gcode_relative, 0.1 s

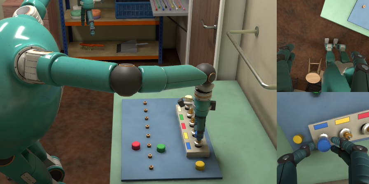R 566 -423 96, 0 0 -100, 47 88 0, 36, tips 0 -27 145, 12 26 147, -12 26 146. L 323 207 313, 0 0 -100, 0 -100 0, 126, tips 0 75 145, 12 -74 147, -12 -74 147. Base. Camera -6 -1393 880, 29 82 -49, 94 -33 0

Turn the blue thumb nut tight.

T1 G91 G1 X0.0 Y0.0 Z0.0 A0.0 B0.0 C11.9 S35.9
